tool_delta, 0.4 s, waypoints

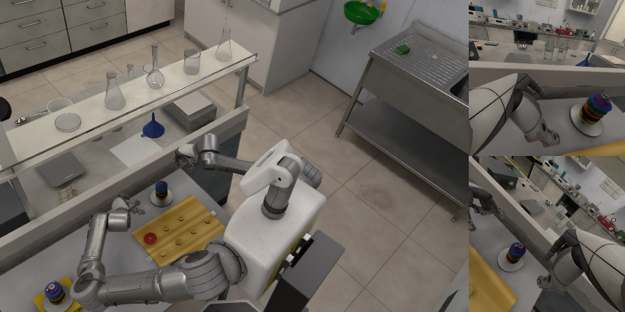R -51 1325 1105, 0 100 0, -85 0 52, 24, tips 14 23 134, 17 78 135, 7 47 80, -11 43 71. L -245 1439 966, 46 74 49, 76 -5 -65, 57, tips 11 -1 133, 16 -101 135, 7 -47 80, -11 -44 71. Camera 1523, 10 74 67, 99 -13 0

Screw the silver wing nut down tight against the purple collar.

R500500500500500500501t500500500i500500500m500500500r500500500 L497501500501500499500t500500500i500500500m500500500r500500498
